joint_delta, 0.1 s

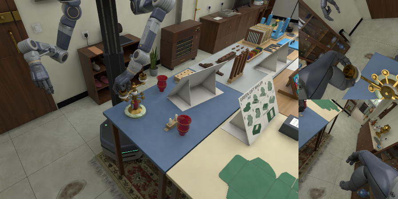R joints 74 32 -47 99 49 -90 -34, 435 -387 307, 1 1 -100, 93 38 1, 60, tips 15 9 124, 24 84 125, 6 84 125, -10 40 66, -21 39 59. L joints 13 101 -146 82 12 21 79, 453 7 243, 0 0 -100, -12 99 0, 42, tips 14 -18 124, 24 -74 126, 6 -75 126, -10 -42 56, -22 -41 51. Torso joints 785. Base. Camera 1386 -27 917, -76 16 -63, 20 98 0

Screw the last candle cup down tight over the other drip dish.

R500499499499499501498501t499500500i500500500m500501500r500500500l501500499 L490442560366312725465485t500486498i499509498m500510497r500498499l501501500 T501 B500500500
